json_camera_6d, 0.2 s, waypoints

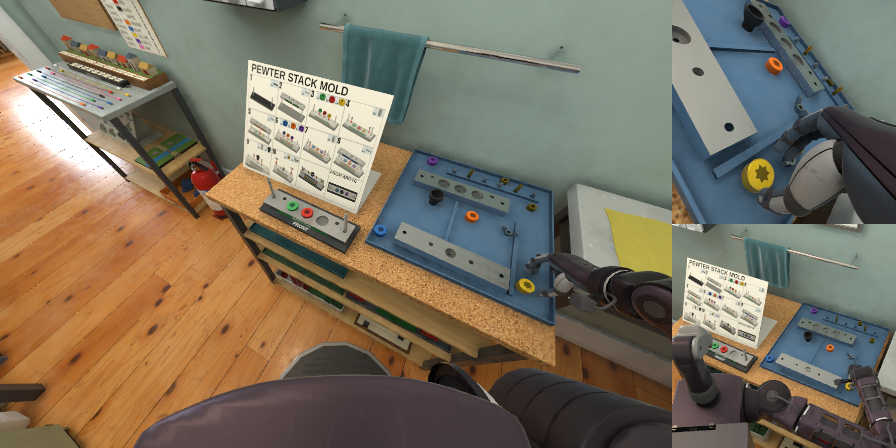R 433 122 481, 0 58 82, 10 -81 57, 36, tips 13 15 105, 20 64 105, 6 64 105, -8 34 55, -18 32 50. Base. Camera 510, 0 -57 -82
{"arm": {"position": [0.433, 0.122, 0.481], "rotation": [-0.995, -0.083, 0.059, 0.102, -0.814, 0.572], "gripper": 0.036, "thumb": [0.013, 0.015, 0.105], "index": [0.020, 0.064, 0.105], "middle": [0.006, 0.064, 0.105], "ring": [-0.008, 0.034, 0.055], "little": [-0.018, 0.032, 0.050]}, "base": [0.000, 0.000, 0.000]}

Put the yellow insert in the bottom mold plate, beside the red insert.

{"arm": {"position": [0.428, 0.129, 0.487], "rotation": [-0.995, -0.083, 0.059, 0.102, -0.814, 0.572], "gripper": 0.036, "thumb": [0.013, 0.014, 0.105], "index": [0.020, 0.064, 0.105], "middle": [0.006, 0.064, 0.105], "ring": [-0.008, 0.034, 0.055], "little": [-0.017, 0.032, 0.050]}, "base": [0.000, 0.000, 0.000]}
